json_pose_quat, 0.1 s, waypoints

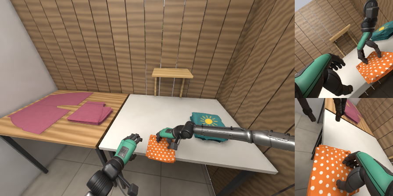R 501 -26 816, 0 0 -100, 52 85 0, 53, tips 15 18 124, 21 86 126, 4 86 125, -13 86 121, -28 90 109. L 415 116 886, 59 -16 -79, -76 21 -61, 62, tips 15 -8 125, 21 -85 125, 4 -85 125, -13 -86 122, -28 -88 109. Base. Camera 125 14 1369, 84 13 -52, 15 -99 -1
{"right": {"position": [0.501, -0.026, 0.816], "rotation": [0.002, 0.271, 0.963, 0.001], "gripper": 0.053, "thumb": [0.015, 0.018, 0.124], "index": [0.021, 0.086, 0.126], "middle": [0.004, 0.086, 0.125], "ring": [-0.013, 0.086, 0.121], "little": [-0.028, 0.090, 0.109]}, "left": {"position": [0.415, 0.116, 0.886], "rotation": [0.196, -0.575, 0.752, -0.257], "gripper": 0.062, "thumb": [0.015, -0.008, 0.125], "index": [0.021, -0.085, 0.125], "middle": [0.004, -0.085, 0.125], "ring": [-0.013, -0.086, 0.122], "little": [-0.028, -0.088, 0.109]}, "base": [0.000, 0.000, 0.000]}

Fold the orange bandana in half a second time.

{"right": {"position": [0.499, -0.026, 0.814], "rotation": [-0.005, 0.264, 0.964, 0.000], "gripper": 0.054, "thumb": [0.015, 0.017, 0.124], "middle": [0.004, 0.086, 0.126]}, "left": {"position": [0.416, 0.117, 0.886], "rotation": [0.196, -0.573, 0.753, -0.256], "index": [0.021, -0.086, 0.125]}}
